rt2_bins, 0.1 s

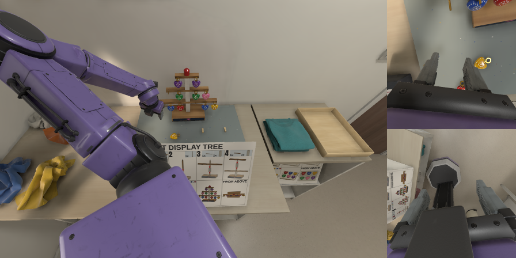R 385 -178 391, 0 0 -100, 0 -100 0, 94. L 218 615 156, 12 32 -94, 65 -74 -17, 49. Base. Head 57 52. Camera 91 63 709, 34 52 -78, 84 -54 0

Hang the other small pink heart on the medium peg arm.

0 128 128 128 128 128 128 0 109 130 119 110 140 123 123 128 128 128 128 128
